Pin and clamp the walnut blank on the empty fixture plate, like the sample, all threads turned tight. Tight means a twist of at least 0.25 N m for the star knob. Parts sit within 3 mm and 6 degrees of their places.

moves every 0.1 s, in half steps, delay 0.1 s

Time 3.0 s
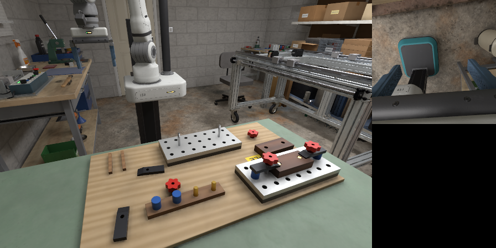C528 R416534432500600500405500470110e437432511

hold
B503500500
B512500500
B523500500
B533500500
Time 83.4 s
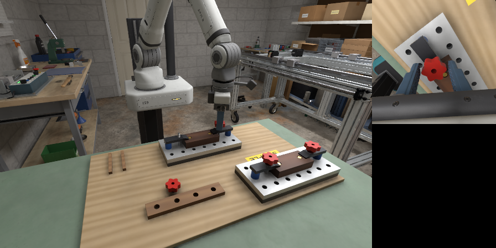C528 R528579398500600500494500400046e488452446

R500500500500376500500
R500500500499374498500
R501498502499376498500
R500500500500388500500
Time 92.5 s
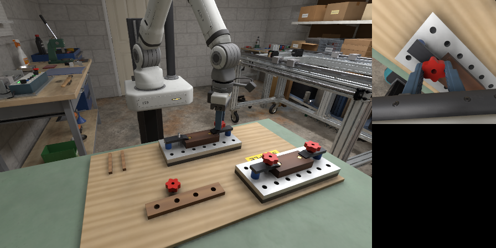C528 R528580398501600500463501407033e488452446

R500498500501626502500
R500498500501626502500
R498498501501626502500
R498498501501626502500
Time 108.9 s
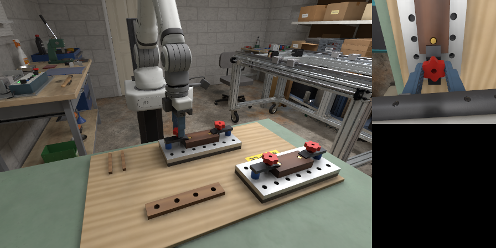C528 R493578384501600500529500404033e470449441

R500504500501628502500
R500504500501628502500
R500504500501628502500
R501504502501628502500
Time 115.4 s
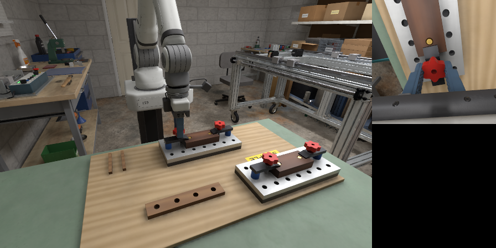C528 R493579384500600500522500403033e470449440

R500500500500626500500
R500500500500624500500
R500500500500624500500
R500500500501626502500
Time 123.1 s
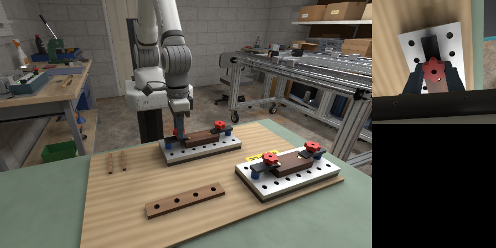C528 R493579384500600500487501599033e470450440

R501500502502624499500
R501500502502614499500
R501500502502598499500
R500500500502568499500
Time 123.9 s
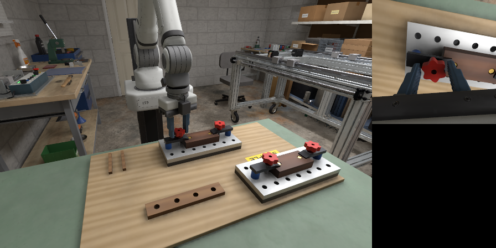C528 R493580384500600500582500557045e471450440

R500498500502492499500
R500498500502456499500
R500500500500416500500
R500500500500388500500
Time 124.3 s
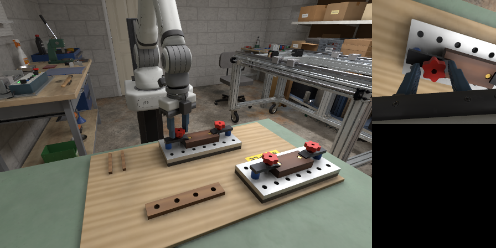C528 R493579384500600501575500567045e470450440

R501500502500378500500
R500500500499376498500
R500500500499376498500
R500498500500376500500
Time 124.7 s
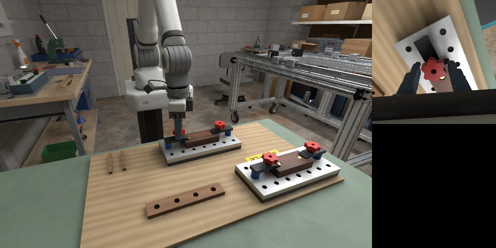C528 R493580384500600500491500600045e471450440

R500498500501374502500
R500500500502374499500
R500500500502376499500
R500500500500376500500
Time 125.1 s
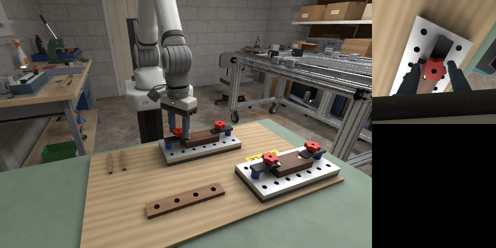C528 R493580384500600500417500556045e471450440

R500500500500376500500
R501500502500374500500
R498500501500374500500
R500500500500376500500
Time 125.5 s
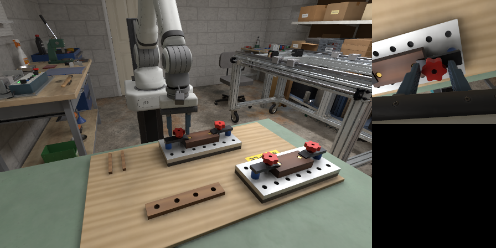C528 R493580384500600500402500482045e471450440

R500500500500376500500
R500500500500376500500
R500498500500376500500
R500498500500376500500
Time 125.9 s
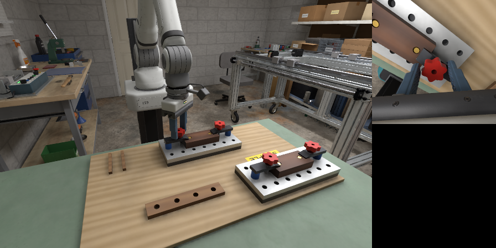C528 R493580384500600500461500408045e471450440

R500500500500374500500
R498500501500374500500
R498500501500378500500
R500498500500388500500
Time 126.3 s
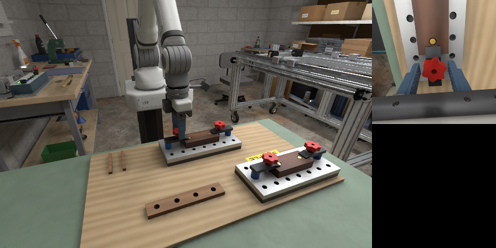C528 R493580384500600500547500412045e471450440

R500500500500402500500
R500500500500432500500
R501500502500460500460
R501500502500482500460
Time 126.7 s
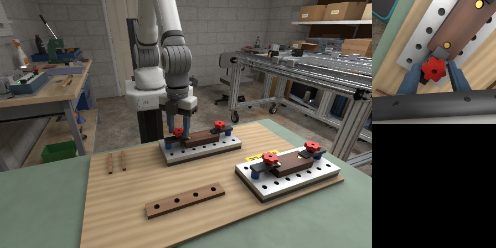C528 R493580384500600500587500451045e470450440

R500500500500494500460
R500500500500500500460
hold
hold
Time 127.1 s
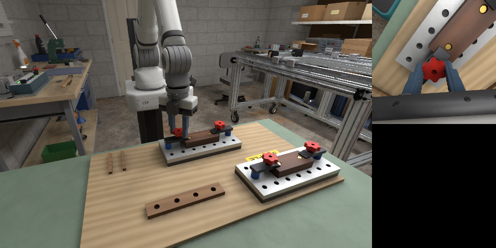C528 R493580385500600500591500458034e471450440

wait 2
R500500500500544500500
R500500500500590500500
R500500500500616500500
R500500500500622500500
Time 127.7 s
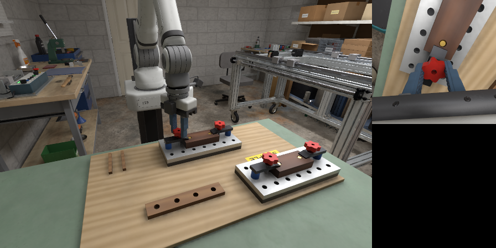C528 R493580384500600500567500426033e471450440

R498500501500626500500
R498500501500626500500
R498500501500624500500
R498500501500624500500
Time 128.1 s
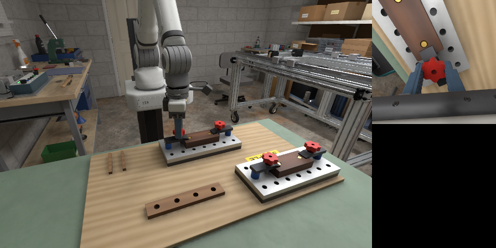C528 R493580384500600500486500401033e471450440

R498500501500626500500
R498500501500626500500
R499500503501626502500
R499500503501626502500
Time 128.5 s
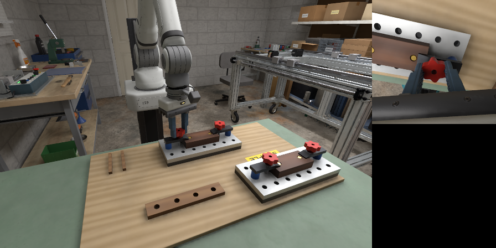C528 R493580384500600500421500439033e470450440

R499500503500626500500
R499500503500624500500
R499500503501624502500
R501500502500626500500
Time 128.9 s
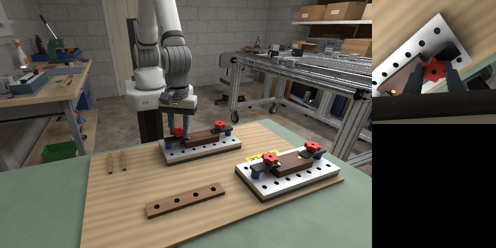C528 R493580384500600500406500534033e470450440

R501500502500626500500
R501500502500626500500
R501500502500624500500
R501500502500624500500
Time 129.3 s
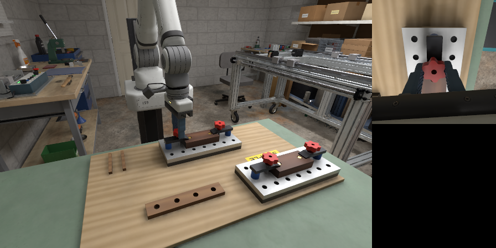C528 R493580384500600500467500594033e471450440

R501500502500626500500
R501500502500624500500
R501500502500614500500
R500500500500598500500
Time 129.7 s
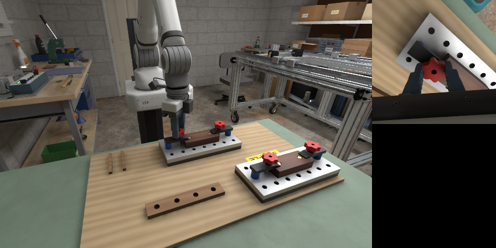C528 R493580384500600500542500591033e470450440

R500498500500568500500
R500498500500540500512
R500498500500518500500
hold
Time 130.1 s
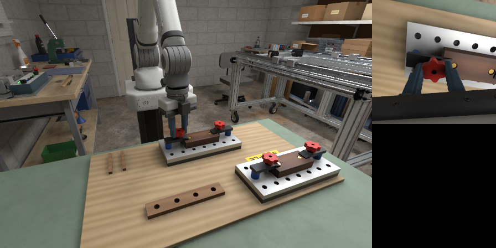C528 R493580385500600500581500558033e470450440

hold
R500500500500492500500
R500500500500456500500
R500500500500414500500
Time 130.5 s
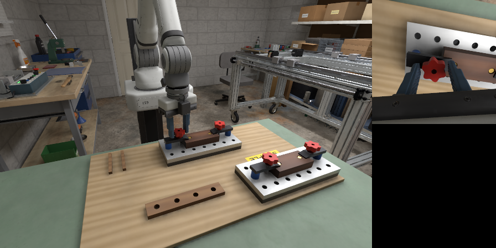C528 R493580384500600500582500557045e470450440

R500500500500388500500
R500500500500378500500
R500500500500376500500
R500500500500376500500
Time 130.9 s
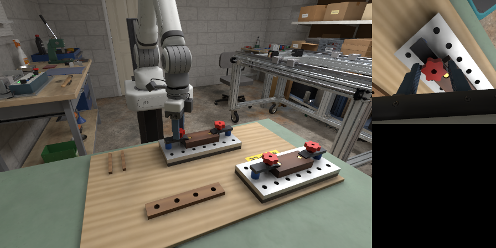C528 R493580384500600500514500599045e471450440

R501500502502376499500
R501500502502374499500
R500500500500374500500
R500500500500376500500
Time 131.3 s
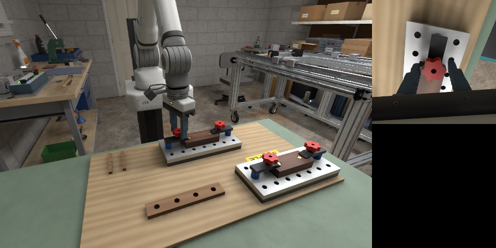C528 R493580385500600500432500574045e471450440

R500498500500376500500
R500498500500376500500
R500500500500376500500
R500500500500376500500
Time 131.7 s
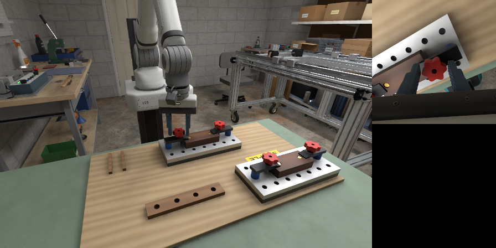C528 R493580384500600500400500495045e471450440

R500500500500374500500
R498498501500374500500
R498500501500376500500
R500500500502376499500
